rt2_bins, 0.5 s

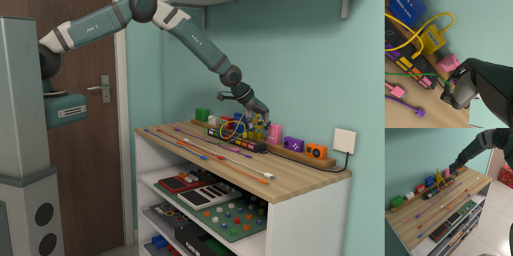R 470 -575 75, -15 -19 -97, 80 -60 -1, 2, tips 18 34 106, 19 58 108, 7 44 65. Base. Camera -671 -816 376, 89 39 -24, 41 -91 1

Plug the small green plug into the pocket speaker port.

0 128 127 128 129 128 129 255 128 127 128 127 128 128 128 128 128 128 128 128
